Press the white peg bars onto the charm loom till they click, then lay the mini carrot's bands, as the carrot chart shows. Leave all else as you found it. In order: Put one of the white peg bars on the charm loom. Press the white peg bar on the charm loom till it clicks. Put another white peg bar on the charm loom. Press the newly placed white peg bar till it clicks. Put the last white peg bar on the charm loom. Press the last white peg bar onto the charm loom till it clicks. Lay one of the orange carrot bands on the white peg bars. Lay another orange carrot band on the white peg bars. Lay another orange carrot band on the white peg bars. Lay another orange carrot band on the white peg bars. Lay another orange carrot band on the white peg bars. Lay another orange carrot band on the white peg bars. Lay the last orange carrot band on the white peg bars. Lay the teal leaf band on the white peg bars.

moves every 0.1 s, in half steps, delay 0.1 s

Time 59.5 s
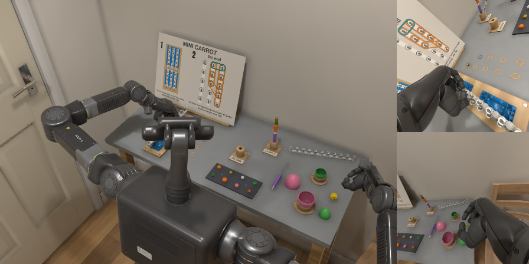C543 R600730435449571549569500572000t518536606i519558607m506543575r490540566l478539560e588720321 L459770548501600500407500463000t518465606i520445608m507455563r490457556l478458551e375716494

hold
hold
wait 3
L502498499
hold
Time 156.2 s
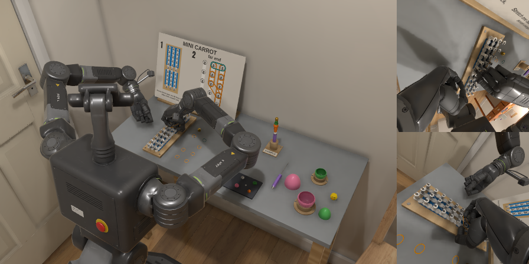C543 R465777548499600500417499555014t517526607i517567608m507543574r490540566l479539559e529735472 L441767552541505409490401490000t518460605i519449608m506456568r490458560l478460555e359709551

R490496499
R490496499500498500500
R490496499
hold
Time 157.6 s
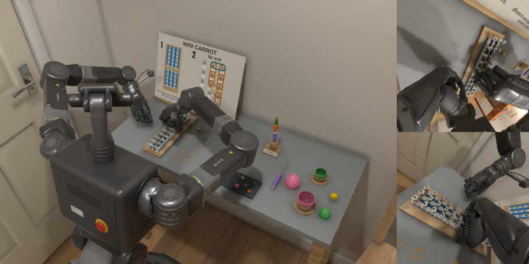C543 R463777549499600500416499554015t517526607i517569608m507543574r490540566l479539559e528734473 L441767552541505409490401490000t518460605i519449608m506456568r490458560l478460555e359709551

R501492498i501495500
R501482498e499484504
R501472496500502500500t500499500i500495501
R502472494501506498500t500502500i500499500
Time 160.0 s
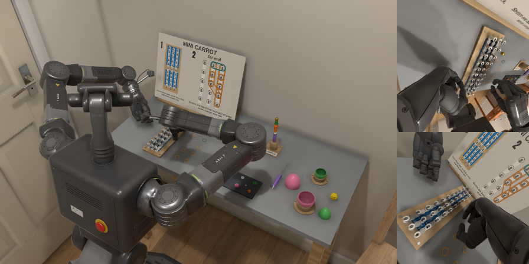C543 R470772532501600502522498597004t518533606i518561608m506543575r490540566l478539559e534720467 L441767552541505409490401490000t518460605i519449608m506456568r490458560l478460555e359709551

R509516474501540498500
R509516474501540498500
R507514475502540499500e482506520
R509514475502538499500
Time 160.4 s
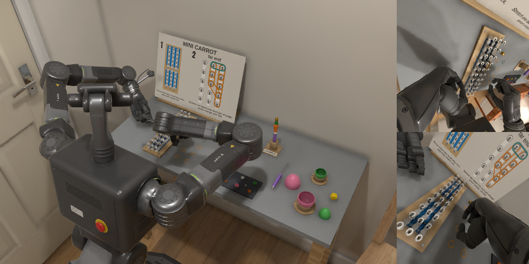C543 R472776527501600502548498588004t518533606i518561608m506543575r490540566l478539559e532723470 L441767552541505409490401490000t518460605i519449608m506456568r490458560l478460555e359709551

R508512477501534498500
R507512481501528498500e486502513
R506508487500520500500e489492509
hold
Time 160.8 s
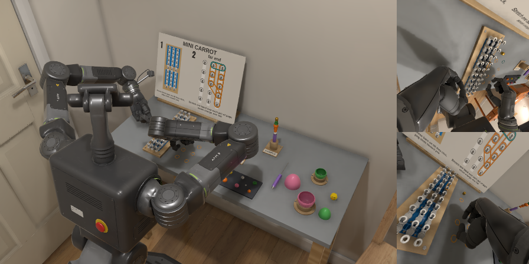C543 R473779523503600503566496575004t518533606i518561608m506543575r490540566l478539559e529724473 L441767552541505409490401490000t518460605i519449608m506456568r490458560l478460555e359709551

hold
hold
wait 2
R499512498
R499526498
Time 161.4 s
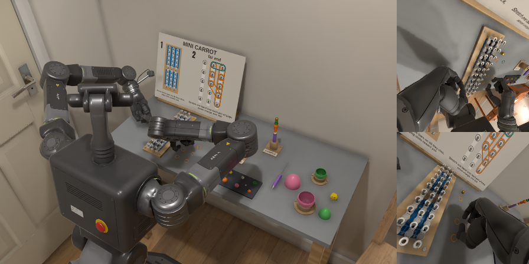C543 R474779523502600502568497573004t518533606i518561608m506543575r490540566l478539559e528723473 L441767552541505409490401490000t518460605i519449608m506456568r490458560l478460555e359709551

R501530496
R501522496 L501498498
R501514496
R501510498
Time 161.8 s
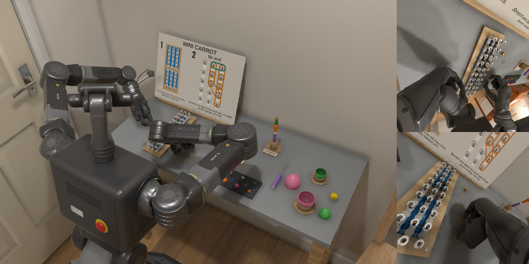C543 R474784523502600502568497573004t518533606i518561608m506543575r490540566l478539559e528726474 L441767552541505409490401490000t518460605i519449608m506456568r490458560l478460555e359709551

R501508498
R501508498
hold
hold
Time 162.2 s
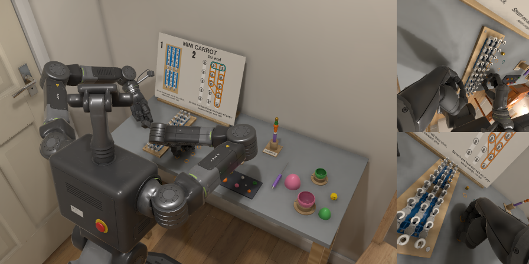C543 R474787523502600502568497573004t518533606i518561608m506543575r490540566l478539559e528728474 L441767552541505409490401490000t518460605i519449608m506456568r490458560l478460555e359709551

Li501501499
hold
hold
hold
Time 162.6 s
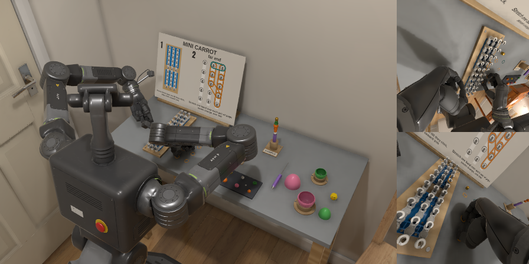C543 R474787523502600502568497573004t518533606i518560608m506543575r490540566l478539559e528728474 L441767552541505409490401490000t518460605i520448607m506456568r490458560l478460555e359709551

R501502498
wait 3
Li500502499
Rt500500501i500501501
Ri499501501
hold
hold
Rt500504500i500495500
hold
Rt500504500i501495500
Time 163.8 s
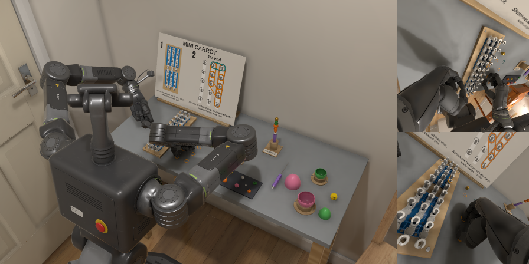C543 R474787523502600503568497573002t517535606i518559608m506543575r490540566l478539559e528728474 L441767552541505409490401490000t518460605i520449607m506456568r490458560l478460555e359709551

Ri501495500
Ri501495500
Rt500501500i500495500
R499502496500500500500t500502500i500495500
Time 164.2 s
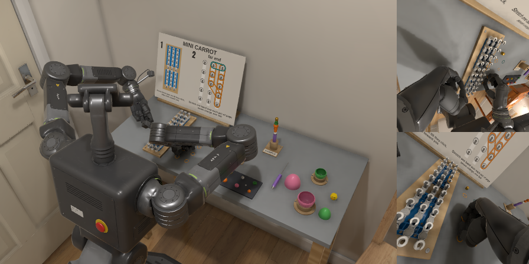C543 R474787523502600503568496573000t518538606i519555608m506543575r490540566l478539559e528728474 L441767552541505409490401490000t518460605i520449607m506456568r490458560l478460555e359709551

Rt500503500
Rt500504500i501495499
Rt500504500i500499500
Rt500504500
Rt500505500
R499504496
Rt500505500
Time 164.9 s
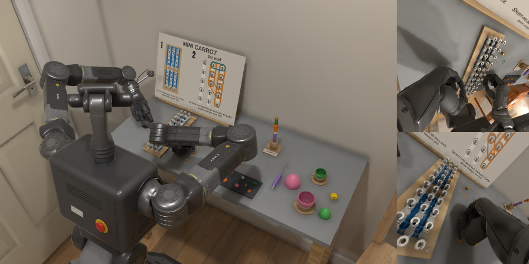C543 R474786523502600503568496573000t518542607i519553608m506543575r490540566l478539559e528728474 L441767552541505409490401490000t518460605i520449607m506456568r490458560l478460555e359709551

Rt500502498i500497499
Rt500504497i501494497m500500498r500500498l501500499
Rt501507495i502492496m500500497r500500497l501500497
Rm500500497
Ri501492496m500500497r500500497
Rm500500497r500500497l501500498
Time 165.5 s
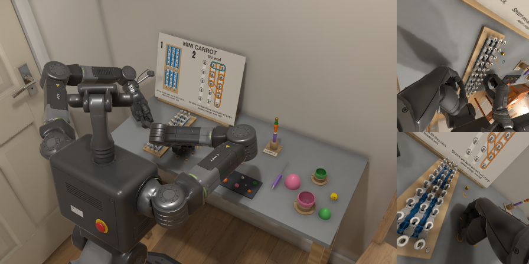C543 R474787523502600503568496573000t518543606i520553608m506544572r490540563l479539557e528728474 L441767552541505409490401490000t518460605i520449607m506456568r490458560l478460555e360709551

Rm500500497l501501498
Rm500500497r500500497l500500498
Rm500500497r500500497l500500498
Rm500500497l500500498
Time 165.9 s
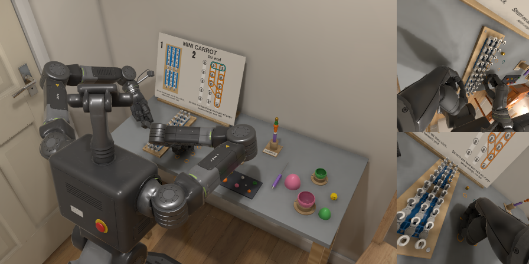C543 R474787523502600503568496573000t517543606i519553608m507544568r491540560l479540554e528728474 L441767552541505409490401490000t518460605i520449607m506456568r490458560l478460555e359709551

Rm500500497r500501498l500501498
Rm500500497
Rr499501498l500501499
Rm500501498r499501499l500501499
Rr499501499
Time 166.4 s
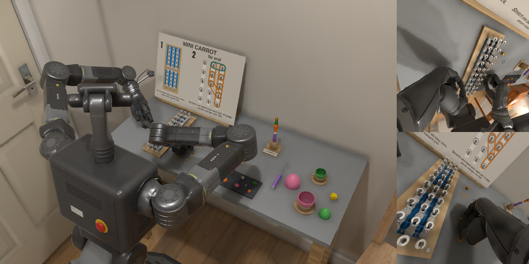C543 R474787523502600503568496573000t517543606i519553608m507544564r490541557l479541552e528728474 L441767552541505409490401490000t518460605i520449607m506456568r490458560l478460555e359709551

R501502496t501506496i501493497l500501499
R501498496t501505497i501495497r500501499 Li500501499
R501492496t501504498i501495498r500501499
R501488496i501496498m500500501r500501500l500500501
R501482498t501503499i501497499m500500502r500500502
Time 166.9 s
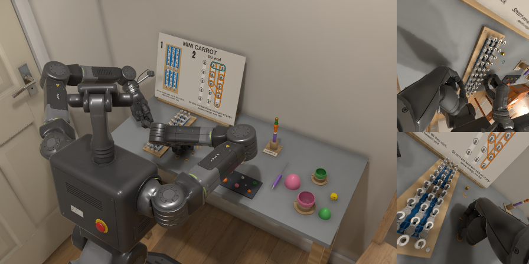C543 R474786523502600503568497573000t517543607i519553608m507545563r490542556l478542551e528728474 L441767552541505409490401490000t518460605i520448607m506456568r490458560l478460555e359709551

R501478498m500499503l501499502
R501476498i500497499m500499503r500499503l501499502e498482499
R501474498m500499503l501499502
R499476498t500502499r500499502l500499502
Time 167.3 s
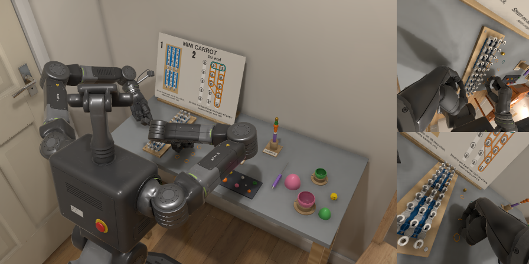C543 R474782523502600503568496573000t517543607i519553608m507544566r490542559l479541553e528725474 L441767552541505409490401490000t518460605i520448607m506456568r490458560l478460555e359709551

R499484498m500500502r500500502
R501492498m500500502l500499501
Rl501500501
Rr500500501
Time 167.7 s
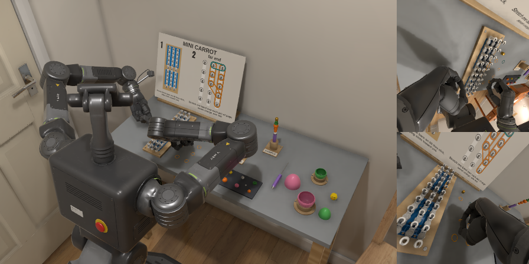C543 R474780523502600503568496573000t517542607i519553608m507543568r490541561l478540555e528723473 L441767552541505409490401490000t518460605i520448607m506456568r490458560l478460555e360709551

Ri501498499
Rm500500501l500500501
hold
Ri500498499
hold
R501504496
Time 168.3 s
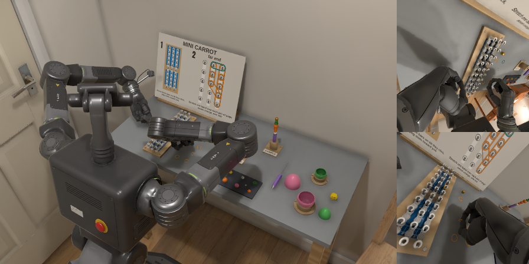C543 R474780523502600503568496573000t517542607i519553608m507543570r490541562l478540556e528723473 L441767552541505409490401490000t518460605i520448607m506456568r490458560l478460555e360709551

R501514496
R501522498
R501526498
R501520498
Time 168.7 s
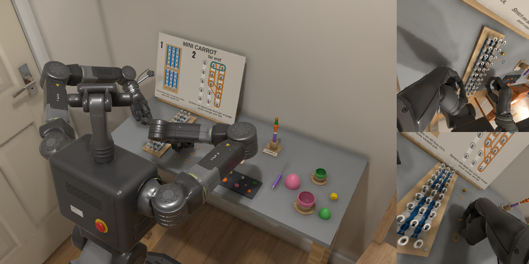C543 R474783523502600503568497573000t517542607i519553608m507543570r490541562l478540556e528725473 L441767552541505409490401490000t518460605i520448607m506456568r490458560l478460555e360709551

Li500502500
hold
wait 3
Rt501499499i500500499m500500501r500499501l501500501
Rt500494500i499505500m500500502r500499503l500500502
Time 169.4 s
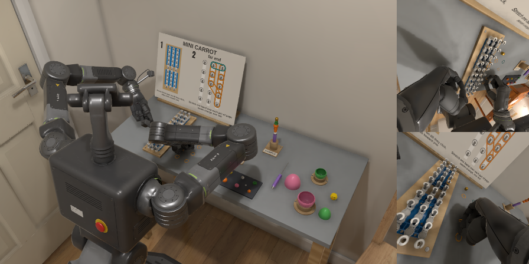C543 R474785523502600503568497573000t517542607i519553608m507543570r490541562l478540556e528727474 L441767552541505409490401490000t518460605i520449608m506456568r490458560l478460555e360709551

Rt500491500i499508500r500499503l500499503
Rt500492500m500500502
Rm500500502r500500502
Rm499500502
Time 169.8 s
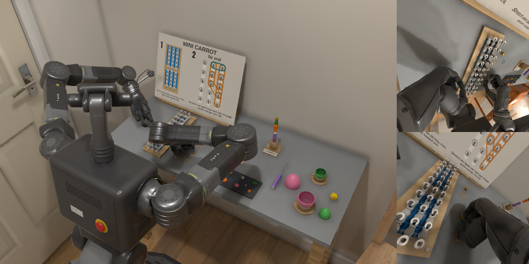C543 R474785523502600503568496573003t517534607i518560608m507543572r490540565l478539559e528727474 L441767552541505409490401490000t518460605i520449608m506456568r490458560l478460555e360709551

hold
Rm500500501
R501496498
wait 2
R501494498
R499488498
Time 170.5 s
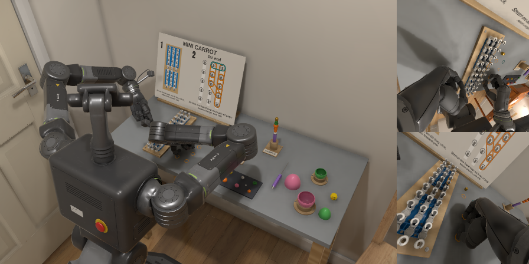C543 R474785523502600503568497573004t517533607i518561608m507543574r490540566l478539559e528727474 L441767552541505409490401490000t518460605i520449608m506456568r490458560l478460555e360709551

R499480498
R499474496
R501470496
R501478498
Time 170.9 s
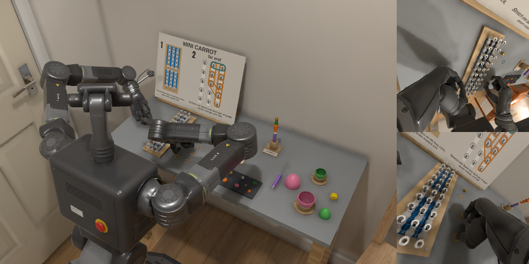C543 R473782523502600503568496573004t517533607i518561608m507543574r490540566l478539559e528725474 L441767552541505409490401490000t518460605i520449608m506456568r490458560l478460555e360709551

hold
hold
hold
hold
R501510496498500501500e500500500
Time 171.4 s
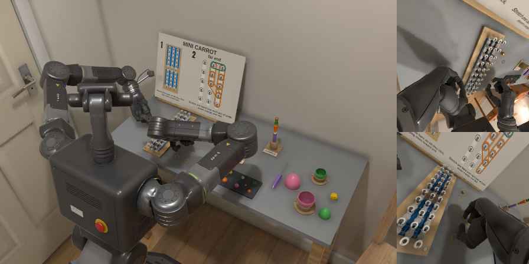C543 R473779523502600503568496573004t517533607i518561608m507543574r490540566l478539559e528724473 L441767552541505409490401490000t518460605i520449608m506456568r490458560l478460555e360709551

R502522499495500505500e502508499
R502528499495500505500
R502524499496500505500
R501514498
